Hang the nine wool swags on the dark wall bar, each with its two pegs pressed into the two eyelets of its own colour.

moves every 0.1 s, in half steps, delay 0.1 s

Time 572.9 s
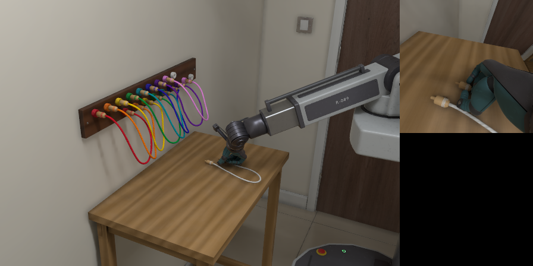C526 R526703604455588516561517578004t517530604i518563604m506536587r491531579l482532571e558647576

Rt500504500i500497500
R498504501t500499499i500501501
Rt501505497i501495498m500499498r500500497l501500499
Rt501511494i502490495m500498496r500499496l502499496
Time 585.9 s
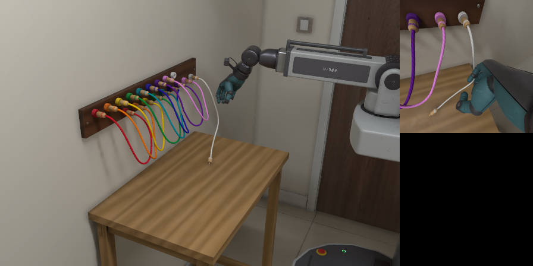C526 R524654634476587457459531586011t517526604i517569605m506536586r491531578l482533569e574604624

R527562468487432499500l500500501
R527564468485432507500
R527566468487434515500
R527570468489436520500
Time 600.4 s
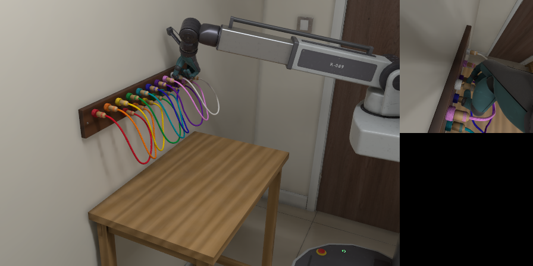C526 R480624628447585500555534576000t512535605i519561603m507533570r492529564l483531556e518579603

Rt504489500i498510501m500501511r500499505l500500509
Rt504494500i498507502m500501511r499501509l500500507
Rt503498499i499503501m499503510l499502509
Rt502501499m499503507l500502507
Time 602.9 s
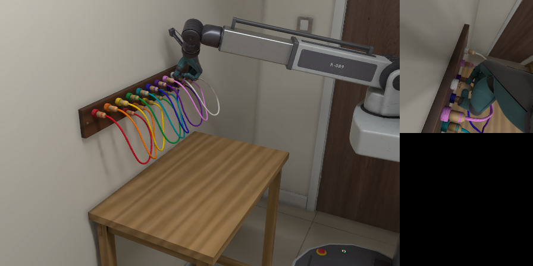C526 R482625627448585500555534576000t517533604i519558603m506535584r492531576l482532568e520580603

Rt502516491i502488493m500498496r500499496l502500496
Rt502516490i499489495m500498496r500499496l501499496
Rm500499496r500499496l501499496
Rm500499496r500499496l500499496
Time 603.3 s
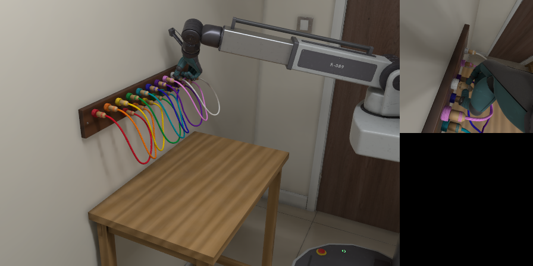C526 R482625627448585500555534576000t517534606i520557603m506533579r492530572l484531563e520580603

Rt503519486i501485490m500499496r500499496
R499498503t505528476i502478481m500499496r500499496l500501499
R497496503t506531470i504475476m500500497r500499496l500501499
R497496503t507532468i506473474m500500497r500500496l500501499
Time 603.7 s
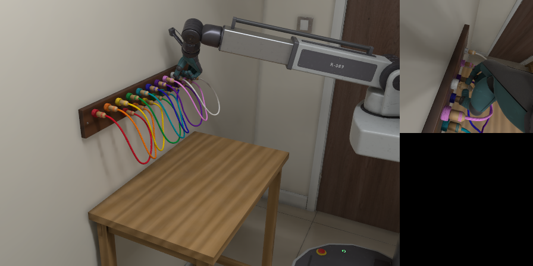C526 R482625627447585500555534576000t516534606i520557603m507532575r492528568l483530559e520580603

R496496506t507533467m500500497l500500498
R494496507r500500497
R493496508m500501498r500500497
R489498509
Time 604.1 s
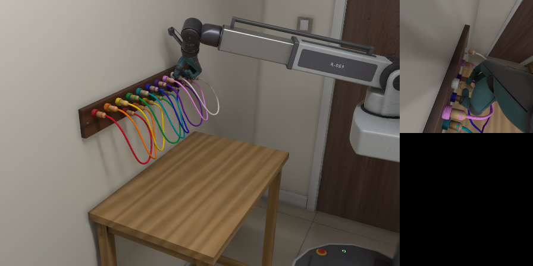C526 R481624627448585500555534576000t516535606i519558603m507532571r492528565l483531557e519579603

R488498512
R486498513
R486498513
hold
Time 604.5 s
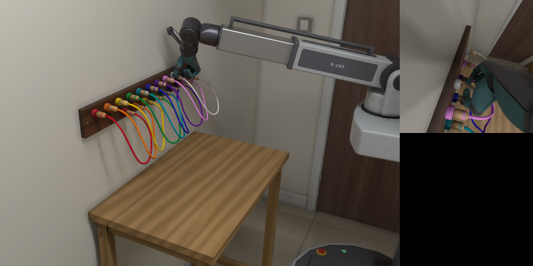C526 R480624628448585500555534576000t513536605i519558603m507533570r492528564l483531556e518579603

R489500509t510531472i508472472
hold
hold
R493500508
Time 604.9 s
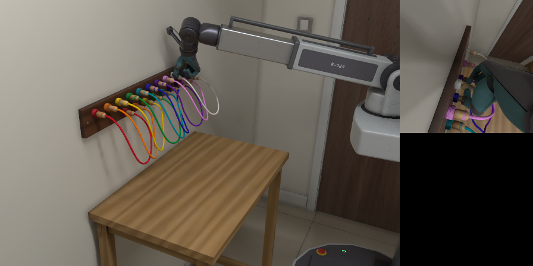C526 R480624628447585500555534576000t513537605i519559603m507533570r492528564l483531556e517579603

R495500509t508525481i506476480
R497500508t503509495i502490495r500500499
Rt500499500i500501500r500500501
Rr499500500
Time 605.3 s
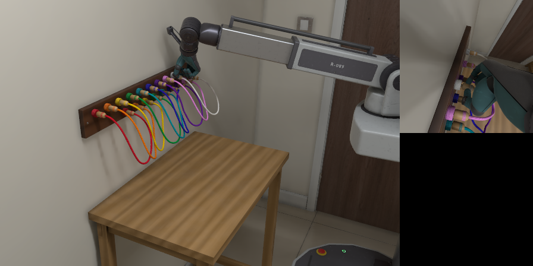C526 R480624628447585500555534576000t512537605i519559604m507533570r492528564l483531556e518579603

Rt501499499r500500499
R496502502t501498500i500501500r500500499
Rt501496501i500502500
Rt501492500i498507501m500500504r500500503l500500503
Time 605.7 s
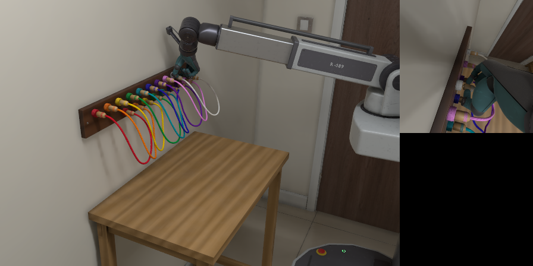C526 R479624628447585500555534576000t512535605i519562604m507533570r492528564l483531556e517579603

Rt503491500i498510501m500501505r499501506l500500508
Rt504494500i499507501m500501506l500500506
Rt503498499i500502500m500503511r499502508l500501509
Rt502500499i500499500m500503511r500502506
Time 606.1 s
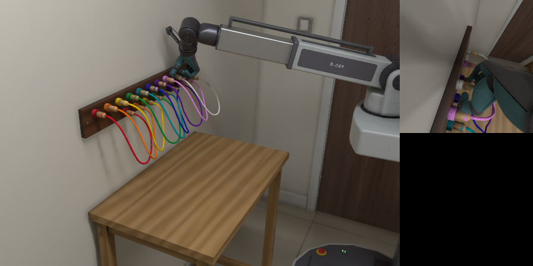C526 R479624628448585500555534576011t516526605i517571605m507534576r492529571l482530563e517579603

hold
R504502500r500501503l500502504
R506504499l500501502
R504502500l500501502
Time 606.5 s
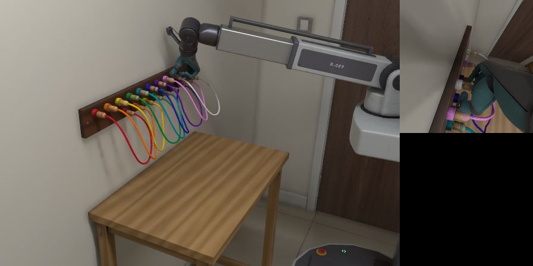C526 R480624628448585500555534576012t517526604i517570605m507536586r492531577l482532569e517579603

R503500501m500500501
hold
hold
R505504502
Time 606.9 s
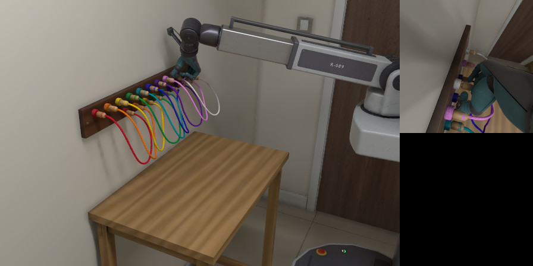C526 R480624627448585500555534576012t517526604i517570605m507536587r492531578l482532570e518579603

R512506501t500502500i500498500
R509506500t500505500i500495500
hold
R501500502i500495499
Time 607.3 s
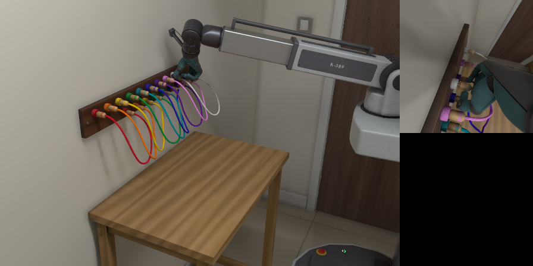C526 R482626627448585500555534576007t517529604i518567605m507536587r492531578l482532570e520580603

Ri501495499
Rt500501500i501495499
Rt500502500i500495499
Rt500503500i500495499
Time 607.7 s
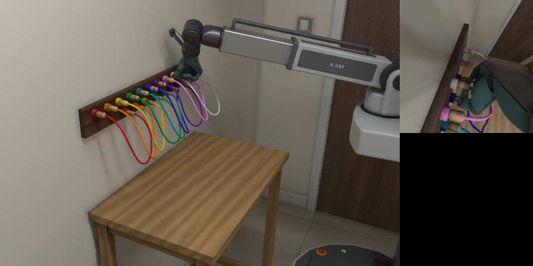C526 R482625627448585500555534576002t517532604i519561604m507536587r492531578l482532570e520580602

Rt500501499i500498499
Rt501507496i501493496m500499497r500499497l501500498
Rt502512493i503489492m500498496r500499496l501499496
Rt502514493i503488492m500498496r500499496
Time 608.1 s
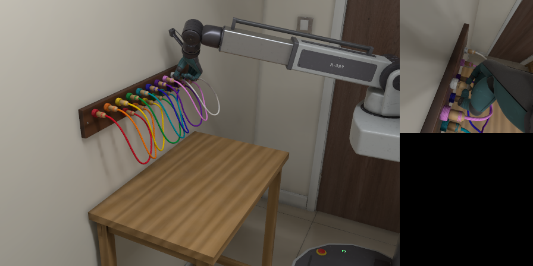C526 R482625627448585500555534576000t517533604i519559604m507536585r492531577l482532569e520580602

R500500504t502514492i502486492m500498496r500499496l501499496
Rt502516491i500488494m500498496r500499496l501500496
Rt503516490m500499496r500499496
Rm500499496r500499496l501500496
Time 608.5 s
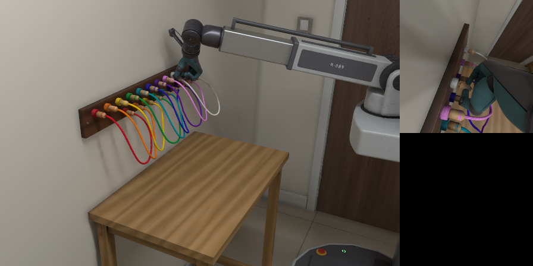C526 R482625627447585500555534576000t516534605i519557603m507533580r492530572l483531563e520580602

Ri503488492m500499496r500499496l501500496
Rt502512492i502491494l501500498
R501502506t501504497i501497498m500500501r500500501l500500501
R501502508t500499500i500501500m500501503r500501503
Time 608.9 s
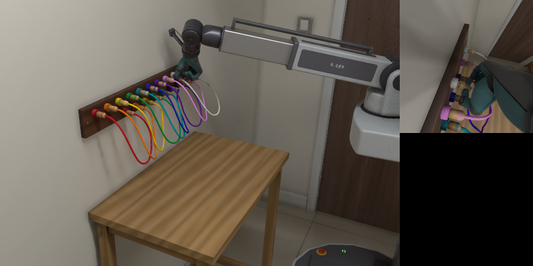C526 R482625627447585500555534576000t516534606i519558603m507532576r492529569l484531560e520580602

R501504506r500501502l500500502
R498506505t502504497i500498499m499504509r499502507l499501510
Rt502511494i501492496m499502505r499501504l499501507
Rt503516491i502488493m500500499r500500498l500500502
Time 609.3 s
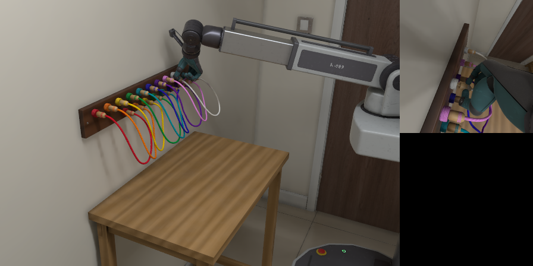C526 R482626627448585500555534576000t516534605i519559603m506535583r491530575l483531566e520581603

Rt504517490i503486492r500499496l501499496
Ri502487492m501498496r500499496
Rt504517489m500499496r500499496l501500496
Rm500499496r500499496l501500496
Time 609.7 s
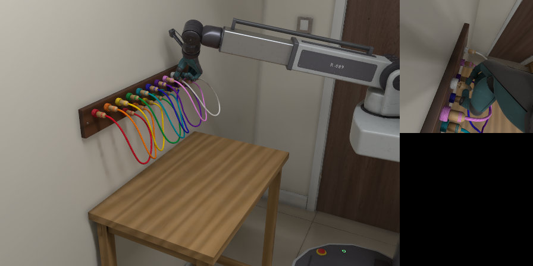C526 R482626627447585500555534576000t515534606i519557603m507533579r491530572l483530563e520581603

Rm500499496r500499496
Rm500499496r500499496l501500497
Rm500499496r500500496
hold
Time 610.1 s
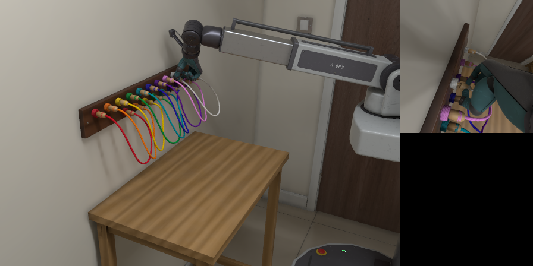C526 R482626627448585500555534577000t516534606i519557604m507532574r492528568l484530559e520581602

Rt504518488i503487491m500500497r500500497l500501499
R500496504
R499492507t504518488i503486490m500501498r500500497
R499490507
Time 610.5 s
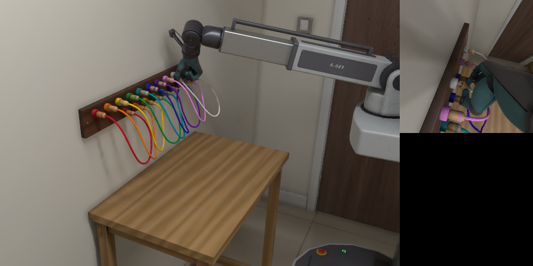C526 R482626627448585500555534576000t516535606i519558604m507532571r492528566l483531557e520581602

R499490507r500501497
R499490507
R496492506
R494496507
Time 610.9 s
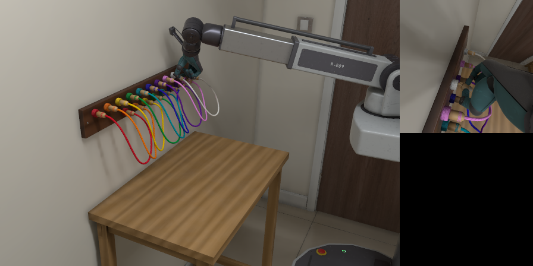C526 R482624628447585500555534576000t516535605i520558604m507533570r492529564l483531556e520579603

hold
hold
R495500504
hold
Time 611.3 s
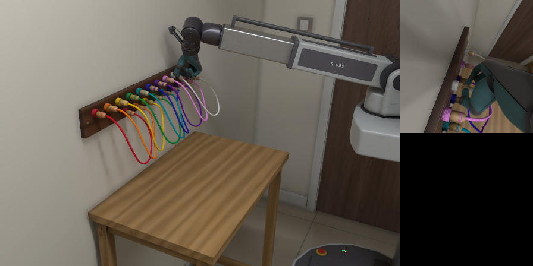C526 R482623628447585500555534576000t517535606i520558604m507533570r492529564l483532556e520579603

hold
hold
hold
hold
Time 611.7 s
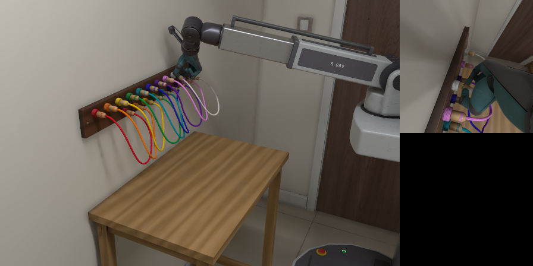C526 R481623628447585500555534576000t517535606i520558604m507533570r492529564l483532556e519578603

hold
hold
R521500493
R548500481
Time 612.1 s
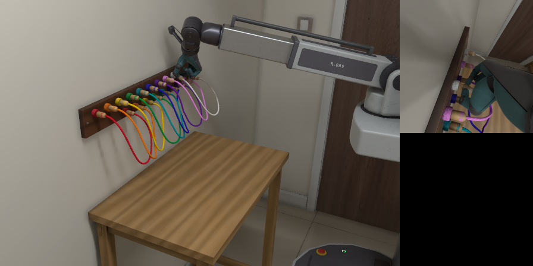C526 R481623628447585500555534576000t517535606i520558604m507533570r492529564l483532556e519578603

R577506466
R590514457
R597532457499496498500
R596552459499488498500
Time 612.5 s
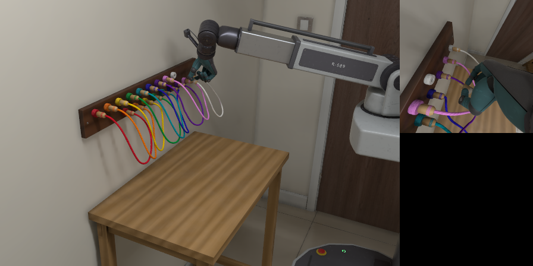C526 R498625620447585500555534576000t518535606i520558604m507533570r492529564l483532556e533580597

R587570465501478497500
R577580472503466497500
R565580478503458492500
R554576483502454486500
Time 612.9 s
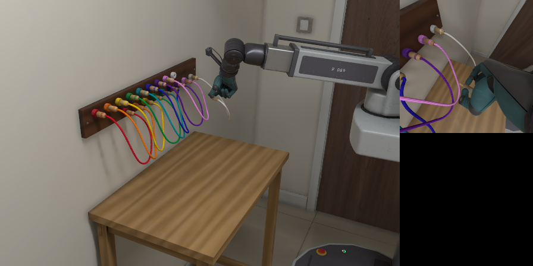C526 R517643611451586490536531588000t518535606i520558604m507533570r492529564l483532556e559596591

R543570488502452479500
R535566491499452474500
R528560494497450473500
R524554494493446475500
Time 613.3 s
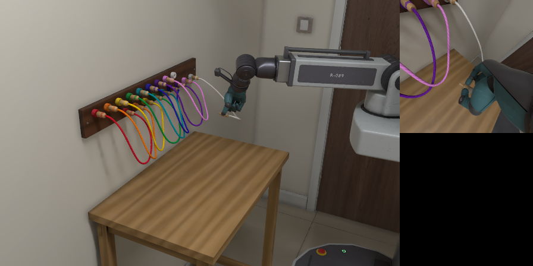C526 R525656608468592478512527595000t518535606i520558604m507533570r492529564l483532556e566603592

R523550497489444476500
R519548498485440481500
R515548500479434487500
R514546498475430494500
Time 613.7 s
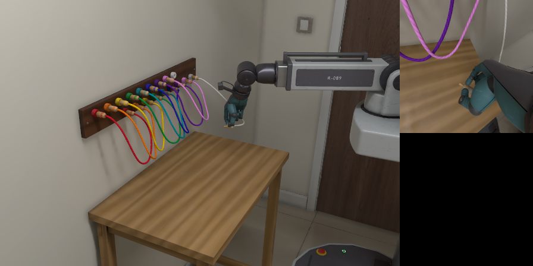C526 R530666606495592462477536590000t518535606i520558604m507533570r492529564l483532556e568610598

R513544499472426501500
R511544500470422511500t501518487
R512544501470424522500
R511544500474426529500
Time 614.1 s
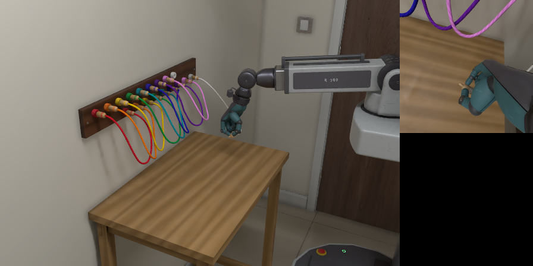C526 R534676605517584448434549557000t517535606i520558604m507533570r492529564l483532556e570617611

R511544500479432536500
R508544499485438540500
R508546499492446541500
R508546499497450538500
